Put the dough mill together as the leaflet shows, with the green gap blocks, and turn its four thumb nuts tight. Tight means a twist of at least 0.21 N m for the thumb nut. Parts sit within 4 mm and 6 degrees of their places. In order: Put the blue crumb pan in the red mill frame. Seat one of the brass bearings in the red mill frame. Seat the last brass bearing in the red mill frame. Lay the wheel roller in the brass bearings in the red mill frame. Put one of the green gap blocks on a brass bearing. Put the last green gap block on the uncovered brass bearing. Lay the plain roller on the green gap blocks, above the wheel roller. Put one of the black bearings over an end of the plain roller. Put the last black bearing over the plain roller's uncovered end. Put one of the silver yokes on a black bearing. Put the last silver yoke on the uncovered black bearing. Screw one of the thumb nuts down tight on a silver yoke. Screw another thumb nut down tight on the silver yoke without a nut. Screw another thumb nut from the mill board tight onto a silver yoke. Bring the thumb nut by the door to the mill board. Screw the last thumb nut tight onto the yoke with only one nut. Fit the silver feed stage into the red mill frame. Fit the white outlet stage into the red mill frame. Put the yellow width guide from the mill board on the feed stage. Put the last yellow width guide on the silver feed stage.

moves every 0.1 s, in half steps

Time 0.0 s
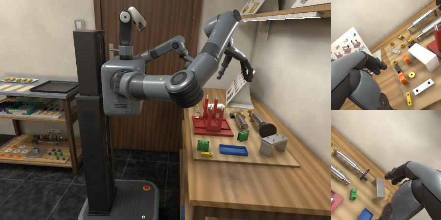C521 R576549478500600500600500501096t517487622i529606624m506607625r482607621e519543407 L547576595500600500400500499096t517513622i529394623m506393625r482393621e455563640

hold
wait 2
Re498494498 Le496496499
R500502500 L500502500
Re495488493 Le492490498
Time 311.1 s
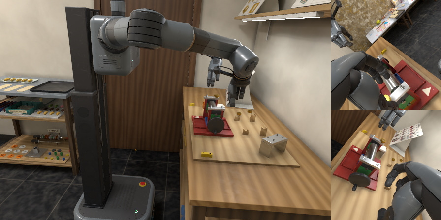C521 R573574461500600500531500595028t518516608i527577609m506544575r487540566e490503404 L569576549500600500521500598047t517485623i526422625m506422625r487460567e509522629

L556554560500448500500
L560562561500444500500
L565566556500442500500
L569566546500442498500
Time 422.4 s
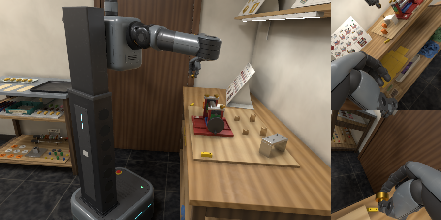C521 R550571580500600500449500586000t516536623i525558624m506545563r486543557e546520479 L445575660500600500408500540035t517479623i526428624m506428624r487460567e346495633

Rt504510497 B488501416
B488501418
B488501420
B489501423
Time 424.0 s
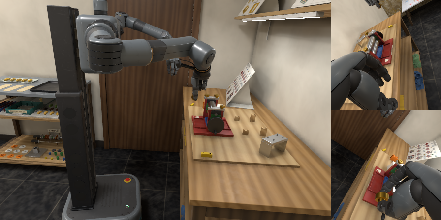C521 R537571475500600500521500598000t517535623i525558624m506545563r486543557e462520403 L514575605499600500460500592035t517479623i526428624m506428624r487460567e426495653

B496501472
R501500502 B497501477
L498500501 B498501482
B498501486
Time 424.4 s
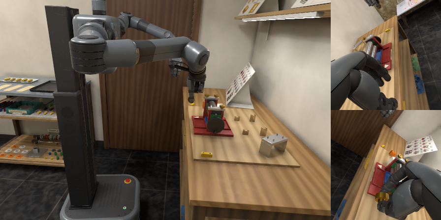C521 R532571467500600500527500596000t517535623i525558624m506545563r486543557e452520400 L518575599499600500466500594035t517479623i526428624m506428624r487460567e434495651

R501500502 B499501491
L498500501 B500501495
B507501496
R500500500498498501500 B519501492
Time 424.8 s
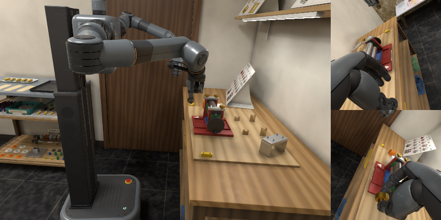C521 R533571466501600500528500596000t517535623i525558624m506545563r486543557e451520399 L519575598500600500467500594035t517479623i526428624m506428624r487460567e436495651

B533500484
B546499474
R509504498501502502500 L512504499 B555499469
L507502497 B560498469
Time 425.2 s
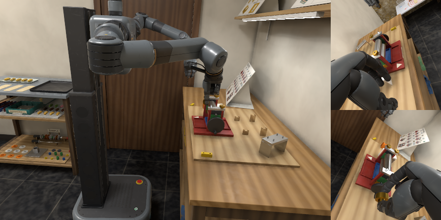C521 R551571461500600500533500594000t517535623i525558624m506545563r486543557e464520399 L544575594499600500472500596035t517479623i526428624m506428624r487460567e460495651

B561498468
B557498470
B550498476
B540498480
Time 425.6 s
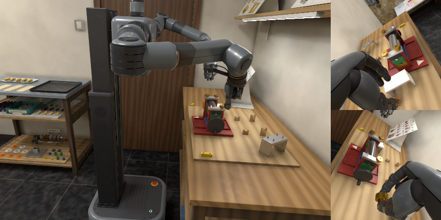C521 R569572452500600500540500592000t517535623i525558624m506545563r486543557e478520396 L573575585499600500479500598035t517479623i526428624m506428624r487460567e493495648

B527498486
R496498501 L493496501 B512499494
R493496501
hold
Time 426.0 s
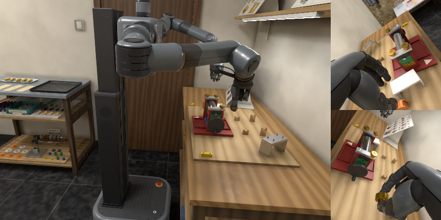C521 R572571450500600500542500591000t517535623i525558624m506545563r486543557e482520395 L578575582499600500481500598035t517479623i526428624m506428624r487460567e504495647

hold
hold
hold
Rt502511496i499491497
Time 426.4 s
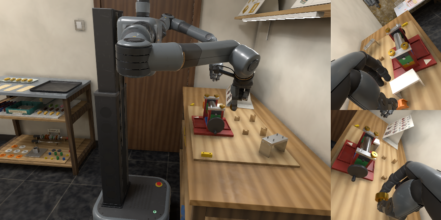C521 R573572450500600500542500591000t517535623i525558624m506545563r486543557e482520395 L578575582499600500481500598035t517479623i526428624m506428624r487460567e503495647

hold
hold
hold
B500500500 E501500
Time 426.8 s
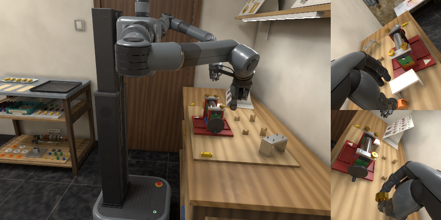C521 R572571450500600500542500591000t517536623i525559625m506545563r486543557e482520395 L578575583499600500481500598035t517479623i526428624m506428624r487460567e503495647

E514500
E541501
E575502
E607503
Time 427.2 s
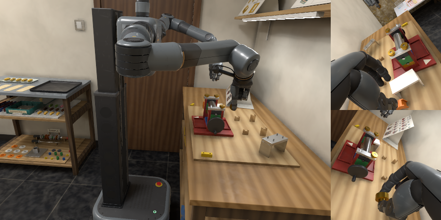C521 R572571450500600500542500591000t517536623i525559625m506545563r486543557e482520395 L578575583499600500481500598035t517479623i526428624m506428624r487460567e503495647

E629504
E639504
E634504
E616504
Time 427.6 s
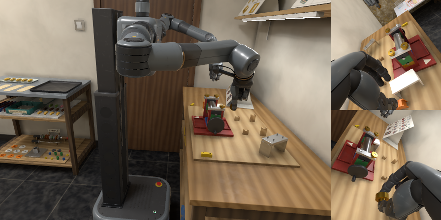C521 R572571450500600500542500591000t517536623i525559625m506545563r486543557e482520395 L578575583499600500481500598035t517479623i526428624m506428624r487460567e503495647

E585503
hold
hold
hold
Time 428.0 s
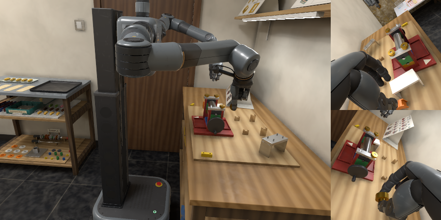C521 R572571450500600500542500591000t517536623i525559625m506545563r486543557e482520395 L578575583499600500481500598035t517479623i526428624m506428624r487460567e503495647

hold
hold
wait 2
R502512502500504500500
R505530507500510500500
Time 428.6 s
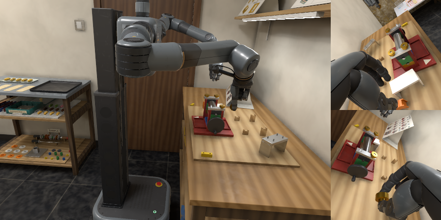C521 R572572450500600500543500590000t517536623i525559625m506545563r486543557e482521395 L578575583499600500481500598035t517479623i526428624m506428624r487460567e503495647

R507552514500520500500
R510570519500526500500
R512586521500532500500
R514594523500534498500t503509497i499489496
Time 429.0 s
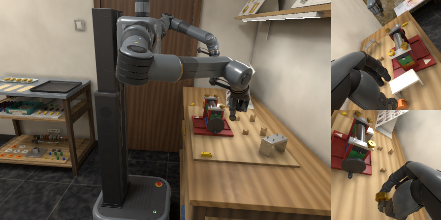C521 R574587454499600500558501581000t517536623i525559625m506545563r486543557e483527396 L578575583499600500481500598035t517479623i526428624m506428624r487460567e503495647

R513596525500534498500
R513594527500534498500
R513590525500534498500
R510582522500530498500
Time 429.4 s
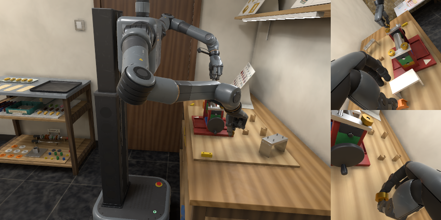C521 R577607459499600500577500564000t517535623i525559625m506545563r486543557e483542401 L578575583499600500481500598035t517479623i526428624m506428624r487460567e503495647

R507562516498524498500
R504540511498516498500
R503518507
R500506502500502500500
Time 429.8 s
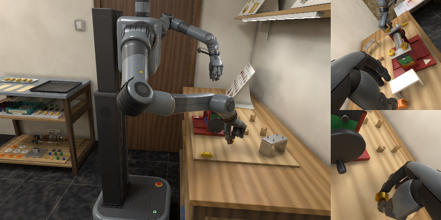C521 R578616462500600500584500555000t517535623i525559624m506545563r486543557e482552406 L578575583499600500481500598035t517479623i526428624m506428624r487460567e503495647

hold
hold
R500504498500506500500
R498506498500512498500
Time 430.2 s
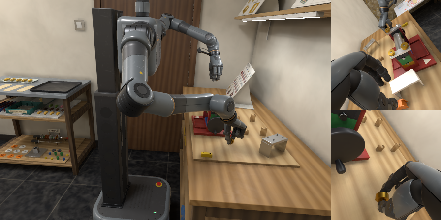C521 R578617461500600500586500552000t517535623i525559624m506545563r486543557e481552407 L578575583499600500481500598035t517479623i526428624m506428624r487460567e503495647

R498508498500516498500
R498508498502518498500
R498510498502518498500
R498510498500518498500
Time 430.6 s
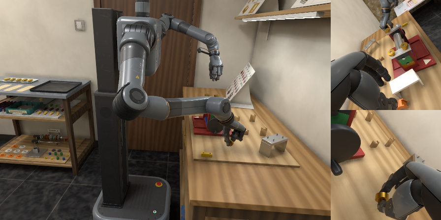C521 R578619461501600501591498540000t517535623i525559624m506545563r486543557e477557410 L578575583499600500481500598035t517479623i526428624m506428624r487460567e503495647

R498510498500518498500
R498508498500518498500
R498508498500518498500
R500510498500518498500
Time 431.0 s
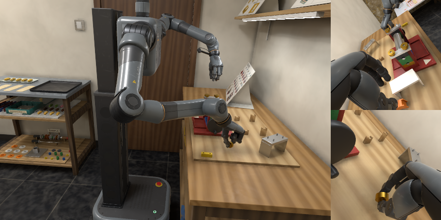C521 R578621460503600502596497528000t517535623i525559624m506545563r486543557e474562414 L578575583499600500481500598035t517479623i526428624m506428624r487460567e503495647

R500514500500514498500
R498518500500510498500
R498518500
R500514500500502500500
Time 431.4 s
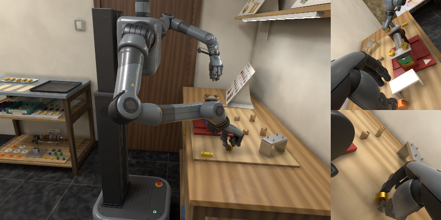C521 R578624460504600502598496522000t517535623i525559624m506545563r486543557e471566418 L578575583499600500481500598035t517479623i526428624m506428624r487460567e503495647

hold
hold
hold
R500502500t501505498i499495498
Rt500499500i500499500
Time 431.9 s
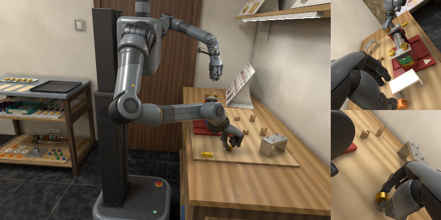C521 R578625460504600502598496521000t517535623i525558624m506545563r486543557e472566418 L578575583499600500481500598035t517479623i526428624m506428624r487460567e503495647

Ri500501500
Rt500499500i500502500
Rt500498500i500503500
Rt500497500i500503500
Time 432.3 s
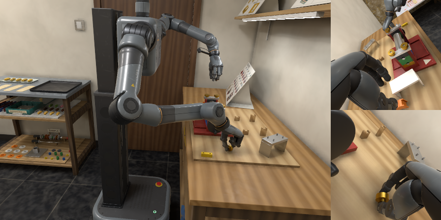C521 R578625460504600502598496521003t516533623i525560624m506545563r486543557e472566418 L578575583499600500481500598035t517479623i526428624m506428624r487460567e503495647

Rt501490500i501509500m500499504r500498504
Rt500488500i501512500m500500506r500498506
R500498500t500490500m500500506r500498507
Rm500500506r500499505
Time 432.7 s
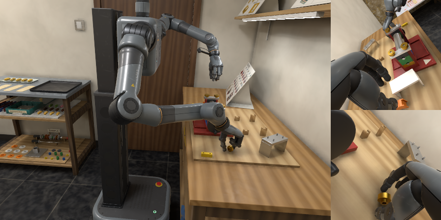C521 R578625460504600502598496521020t517522623i526572625m506544568r487541562e472566418 L578575583499600500481500598035t517479623i526428624m506428624r487460567e503495647

Rm500500505r500499504
Rm500500505
Rm500500503
Rr500500501
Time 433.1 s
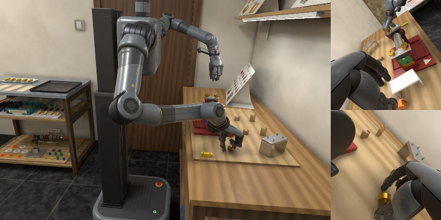C521 R578625460504600502598496521023t516519623i526573625m506544575r487540567e472566418 L578575583499600500481500598035t517479623i526428624m506428624r487460567e503495647

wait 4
R500492500
R500480500
R500470500
R498464500
